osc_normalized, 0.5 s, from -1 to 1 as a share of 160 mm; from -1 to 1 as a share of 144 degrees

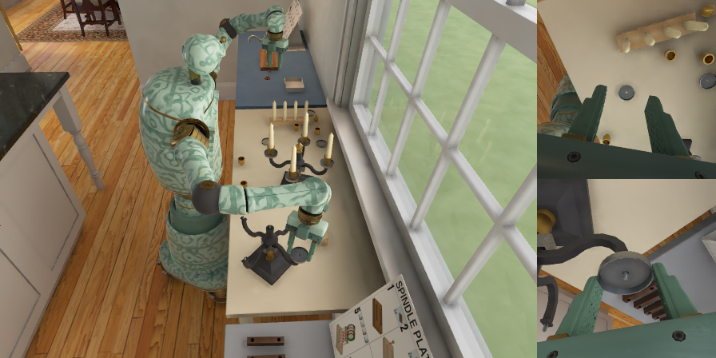R 426 -584 161, -18 -28 -94, 88 -48 -3, 54. L 411 342 335, 0 0 -100, 88 -48 0, 42. Base. Camera 296 -1188 1023, 4 74 -68, 100 -5 0

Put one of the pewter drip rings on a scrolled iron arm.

[-0.002, 0.001, -0.031, 0.000, 0.000, 0.000, 0.20, 0.000, 0.000, 0.000, 0.000, 0.000, 0.000, 0.24, 0.000, 0.000, 0.000]
